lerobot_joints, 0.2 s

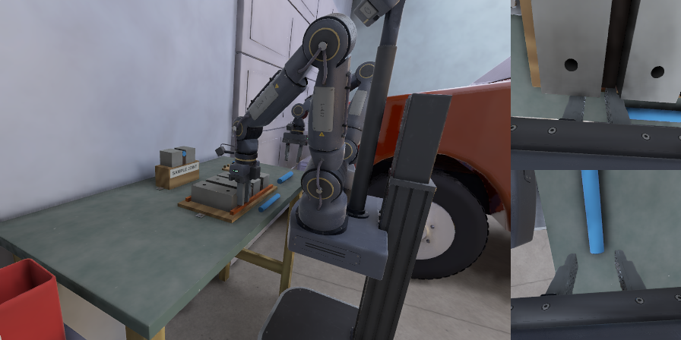R joints 0 -5 -4 128 -13 57 -86, 292 -238 905, 0 16 -99, 100 -1 0, 47. L joints 3 2 3 134 -27 48 20, 290 238 861, 0 0 -100, 0 -100 0, 23. Torso joints 424. Base. Camera -52 894 1167, 41 -87 -27, -89 -44 7
{"right_j1.pos": 0.0, "right_j2.pos": -5.1, "right_j3.pos": -3.8, "right_j4.pos": 128.2, "right_j5.pos": -13.4, "right_j6.pos": 56.9, "right_j7.pos": -85.9, "right_grip.pos": 42, "left_j1.pos": 2.5, "left_j2.pos": 1.9, "left_j3.pos": 3.3, "left_j4.pos": 133.6, "left_j5.pos": -27.3, "left_j6.pos": 48.2, "left_j7.pos": 19.6, "left_grip.pos": 21, "t1.pos": 424.1, "forward.pos": 0.0, "left.pos": 0.0, "turn_left.pos": 0.0}

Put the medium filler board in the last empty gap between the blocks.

{"right_j1.pos": 0.2, "right_j2.pos": -4.5, "right_j3.pos": -4.0, "right_j4.pos": 128.5, "right_j5.pos": -13.5, "right_j6.pos": 55.8, "right_j7.pos": -86.0, "right_grip.pos": 42, "left_j1.pos": 2.3, "left_j2.pos": 0.7, "left_j3.pos": 3.5, "left_j4.pos": 133.2, "left_j5.pos": -26.5, "left_j6.pos": 49.7, "left_j7.pos": 19.0, "left_grip.pos": 21, "t1.pos": 424.1, "forward.pos": -0.1, "left.pos": -0.2, "turn_left.pos": 0.0}
